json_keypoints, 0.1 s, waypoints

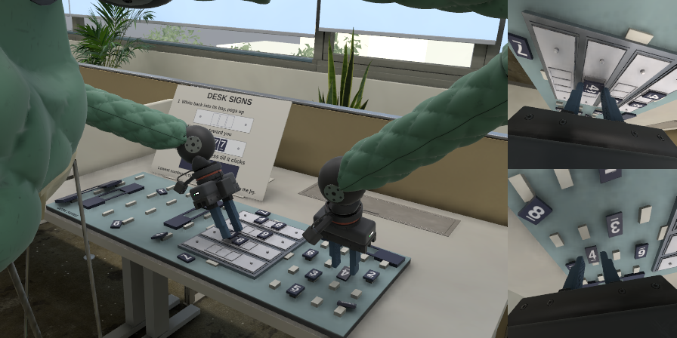R 415 -553 47, 26 -13 -96, 54 84 3, 30. L 528 -307 50, -25 -44 -86, 87 -50 0, 33. Camera -483 -435 560, 94 8 -34, 9 -100 3
{"right": {"points": [384.1, -537.7, 162.1, 401.8, -574.2, 46.5, 428.6, -532.1, 48.1]}, "left": {"points": [558.3, -254.5, 153.6, 551.1, -320.0, 49.9, 505.4, -293.5, 49.7]}}

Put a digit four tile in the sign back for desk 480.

{"right": {"points": [388.1, -539.9, 147.8, 405.8, -576.3, 32.1, 432.6, -534.2, 33.7]}, "left": {"points": [558.1, -255.0, 147.5, 548.8, -319.0, 43.7, 508.1, -295.5, 43.5]}}
